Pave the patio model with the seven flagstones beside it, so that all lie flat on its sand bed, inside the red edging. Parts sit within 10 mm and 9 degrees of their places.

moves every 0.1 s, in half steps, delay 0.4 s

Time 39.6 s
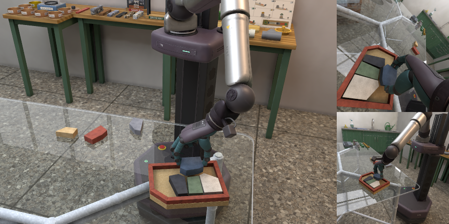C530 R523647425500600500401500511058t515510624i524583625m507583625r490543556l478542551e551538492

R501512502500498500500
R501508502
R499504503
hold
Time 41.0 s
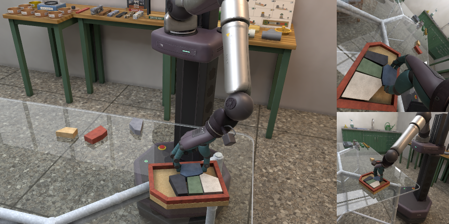C530 R523653425500600500401500510060t516508625i524583625m507583626r490543556l478542551e551542491

R494470507498498501500r500499503l500499503
R480474513498492501500t499501500r500498507l501498505
R461480521500484500500r500499504l500499503
R433490536500474500500r500500504
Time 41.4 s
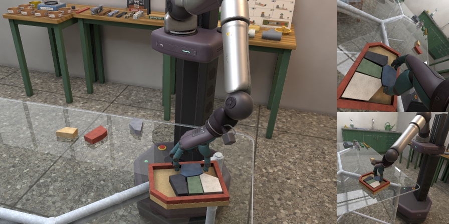C530 R523652425500600500401500510069t516504625i524588625m507588626r490543556l478542551e551541491

R408494549500464500500r500500502l500500502
R387498561500456500500r500500502
R375498569500450500500r500500502
R368498572500448500500r500500502l500500502
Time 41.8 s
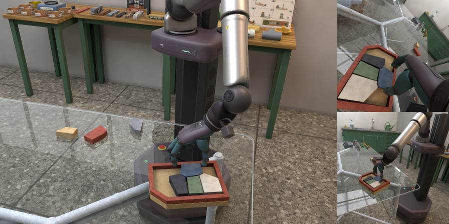C530 R520648426500600500400500507069t515504625i524589625m507589626r490541562l479540556e551536493

R367498574500446500500r500499501
R367498574500446500500
R367498574500446500500
R369498574500448500500l501499501
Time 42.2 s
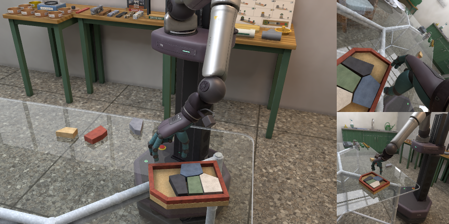C530 R504648434500600500401500485069t515504625i524589625m507589626r490541565l478540558e548528495

R367498574500448500500e491554469
R367498574500448500500
R369496574499446498500
R369496574497446499500e428578451
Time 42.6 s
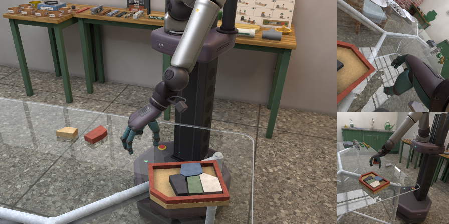C530 R483648445500600500409500457069t515504625i524589625m507589626r490540566l478540559e544525495

R368496572497446499500e398574453
R366498573497446499500e373568460
R366500573498446501500e352560472
R367506574498446501500e338556484
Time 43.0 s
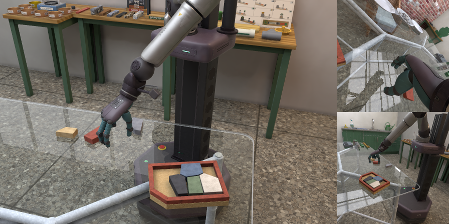C530 R462648456500600501425500434069t515504625i524589625m507589626r490540566l479539560e541533490

R370514573500448500500e331562498
R381524566499452498500e340562510
R397530559499460498500e361558518
R424530545497470499500e391552520
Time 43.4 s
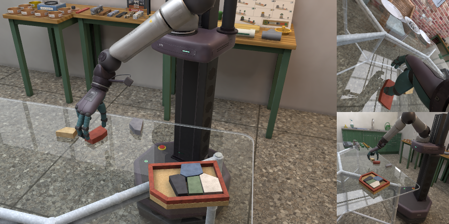C530 R441648467500600500447500415069t515504625i524589625m507589626r490540566l479539560e523544483

R448526532498480501500
R472518517
R486512508500494500500
hold
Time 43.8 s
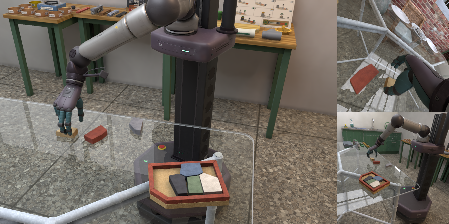C530 R422651477500600501472500404069t515504625i524589625m507589626r490540566l479539560e498553484

hold
hold
hold
hold
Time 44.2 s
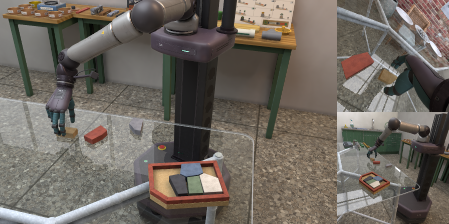C530 R416655480500600500480500402069t515504625i524589625m507589626r490540566l479539560e489558486

R501500502t500504500i500495500m500495500
R501504502
R501508502t500504500i500495500m500495500
R501510502t500504500i500495500m500495500
R501510502t500504500i500495500m500495500
R501508502t500504500i500495500m500495500
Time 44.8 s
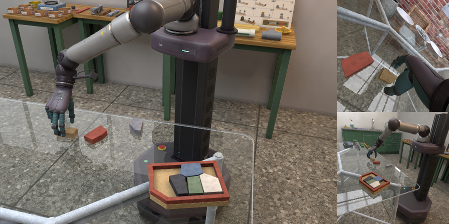C530 R415655480500600500481500402067t515505625i524588625m507588626r490540566l479539560e488559486

R501508502t500504500i500495500m500494500
R501506502t500504500i500495500m500494500
R501506502t500504500i500495500m500494500
Rt500504500i500495500m500494500
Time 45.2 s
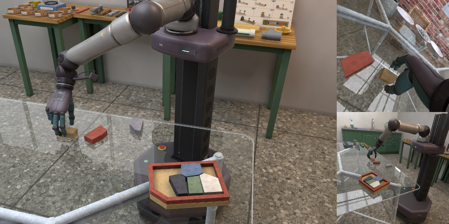C530 R415657480500600500481500402055t515511625i524580625m507581626r490540566l479539560e488559486

Rt500504500i500495500m500494500
Rt500505500i500495500m500494500
Rt500505500i500495500m500499500
Rt500505500i500495500
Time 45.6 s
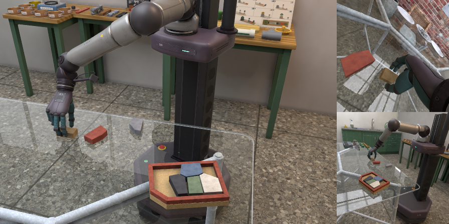C530 R416658480500600500481500402043t515515625i524574625m507573626r490540566l479539560e488560486

Rt500501500i500499500m500498499
Rt501508498i499497499m499494498l500501499
Rt501514497i499494498m499492497r500500497l500500497
Rt502519496i499491498m499491497l501500497
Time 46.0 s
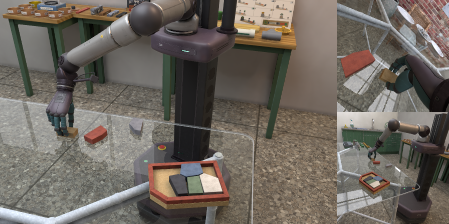C530 R416658480500600500481500402033t515520625i524568625m507568626r490540566l479539560e488560486

R502490499r500500497l501500497
R505480498500498500500i499491498r500500497l501501497
R518466492500492500500t501518496r500500497
R534454487500486500500m500491497r500500497l500500498
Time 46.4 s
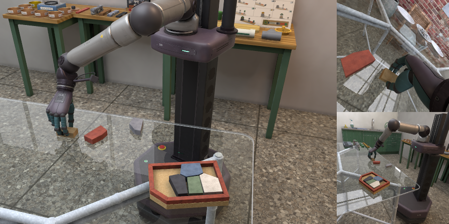C530 R416658480500600500481500402031t515521624i523567625m506567625r490540565l479539559e488560486

R557444477498474501500r500500497l500500498e550462489
R579440467500466500500e562462488
R597448457500456500500r500501498l500501498e570468486
R610460451500452500500
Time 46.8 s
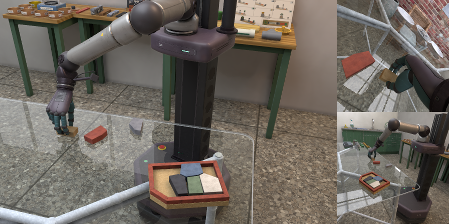C530 R416656480500600500482500402030t515521624i524567626m506567625r490540561l479540555e489559486

R615476449500450500500
R617486448500448500500r499501499l500501499
R620494449499448498500e574492494
R619496447499448498500e575496495
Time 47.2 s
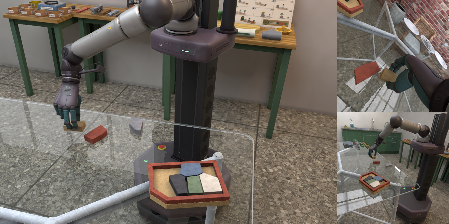C530 R427648475500600500498500400030t515521624i524567626m506567625r491540558l479540553e497553484

R620498449499446498500r500502499e575500497
R619498447500446500500e574498500
R620498449500448500500e573498503
R617498448500448500500e574498504
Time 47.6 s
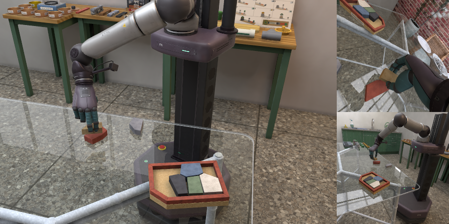C530 R445645467499600500525500403030t515521624i524567626m506567625r490541557l478541551e509549482

R618498450499448498500e570500506
R619496447499448498500
R618498450499448498500
R619498447500448500500
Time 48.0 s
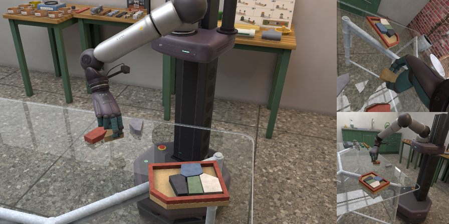C530 R463645458500600500551500414030t515521624i524567626m506567625r490543556l478542551e521549482

R618498450500448500500
R620496449500448500500e558510512
R620496449499448498500e553514511
R620496449499448498500e551516512
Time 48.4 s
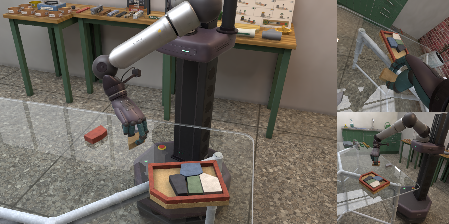C530 R482645450500600500573500432030t515521624i524567626m506567625r490543556l478542551e532549483

R619496447499448498500
R617496448500448500500
R617498448498448501500
R614498452498450501500
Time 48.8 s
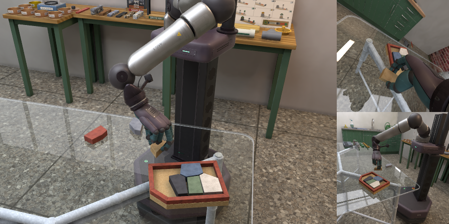C530 R500645442500600500589500455030t515521624i524567626m506567625r490543556l478542551e541550485

R603500456499454498500
R589500463499460498500
R565502473499470498500
R543504483500480500500
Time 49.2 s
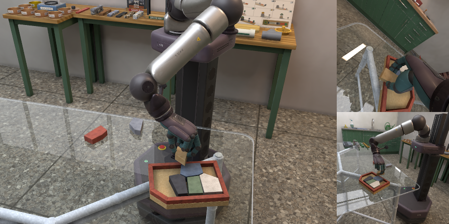C530 R519645433500600500598500482030t515521624i524567626m506567625r490543556l478542551e548552487

R525502491
hold
hold
Rt500518496i499491497m500492498
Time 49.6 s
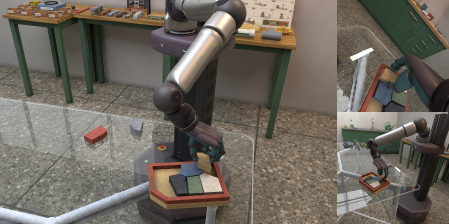C530 R534646426500600500600500505030t515521624i524567626m506567625r490543556l478542551e550556487

R499498503
hold
hold
R499500503498498501500
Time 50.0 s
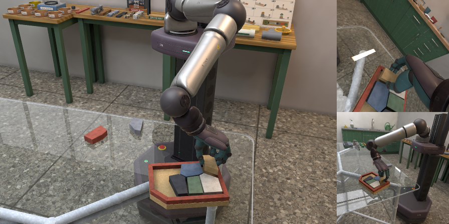C530 R537646425500600500600500509030t515521624i524567626m506567625r490543556l478542551e550557487

R501504502498494501500
R501512502
R501516502
R499516503
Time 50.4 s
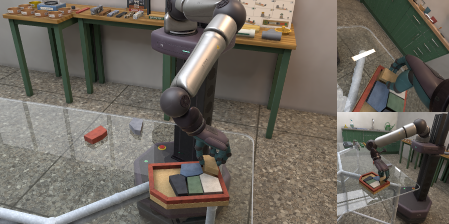C530 R537646425500600500600500509030t514521624i524567625m507567626r490543556l478542551e550557487

R499514503
hold
hold
Rt502518496
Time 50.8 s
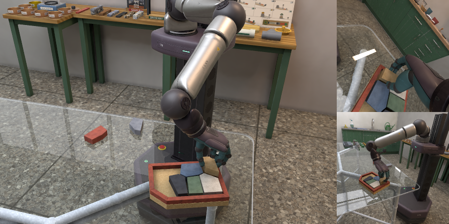C530 R537648425500600500599500512030t514521624i524567625m507567626r490543556l478542551e550559486

hold
hold
R500502504t501509498i499496499m500495498
R500504504t499500500i500499500m500499500
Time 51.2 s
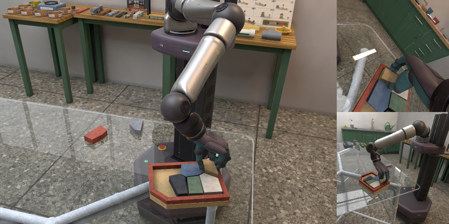C530 R537650425500600500599500512030t514521624i524567625m507567626r490543556l478542551e549560486

R500502504t500498500i500502500m500502500
R499496503t500496500i500504500m500505500
R499492503t500490500i500512500m500513499r500499502l500499501
R495488504t501484499i500515500m500516499r500497503l501497503
R487484510500504500500t501492500r500498506l500498505e502496499
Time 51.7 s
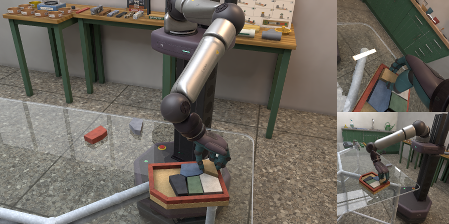C530 R537651425500600500599500512032t514520624i524567625m507567626r490543556l478542551e549560486

R471482517500508500500t501498500m500505500r500499504l500499503e500490500
R444486531500514500500t500502500l500500502e496484500
R417490545499520498500t500502500r500500502l501500502e485482496
R393496559499528498500e478480494
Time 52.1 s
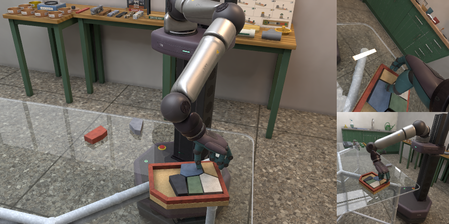C530 R537650425500600500599500512053t514511624i524579625m507580626r490541558l478540552e550560486

R377498568500532500500r500500502e467482490
R370498571500534500500r500500502l500500502e460484489
R364498573500534500500r500500502e450492485
R365498575500534500500r500500502
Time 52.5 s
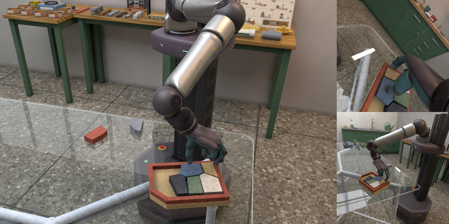C530 R530648429500600500600500506061t515509624i524584625m507585625r490540562l478539556e549557486

R363498576502534499500l500500501
R365498575502536499500
R362498574500536500500
R362500574501536502500e416508487
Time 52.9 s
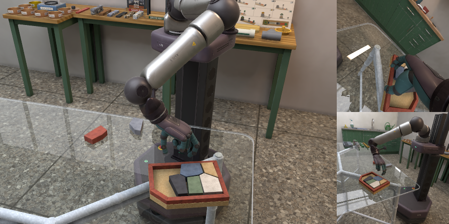C530 R510648439500600499599500488060t515509624i524584625m507585625r490540565l479539559e544555485

R362500574501534502500e410512490
R365500575501534502500e407514493
R365500575500534500500e398514497
R365506575500534500500e392518502
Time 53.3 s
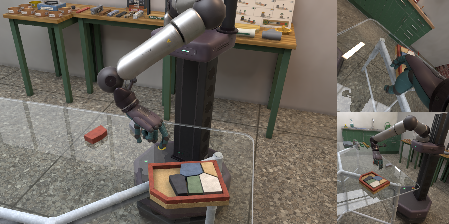C530 R489648450501600500595499470060t515509624i524584625m507585625r490540566l478539560e532554482

R366512573500534500500e391522507
R377522568500532500500
R393530559500528500500
R420532546500522500500
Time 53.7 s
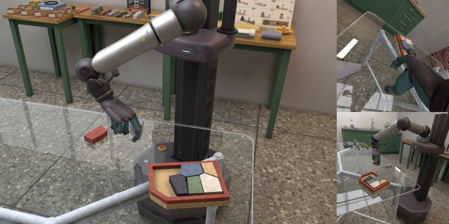C530 R468648461500600500588500452060t515509624i524584625m507585625r490540566l478539560e518555481

R446528531
R469518518
R484510509
hold
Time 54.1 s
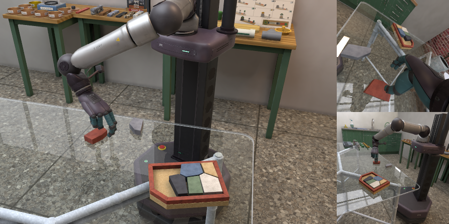C530 R448651472501600500578500438060t515509624i524584625m507585625r490540566l478539560e501559482

R499502503500502500500
hold
hold
hold
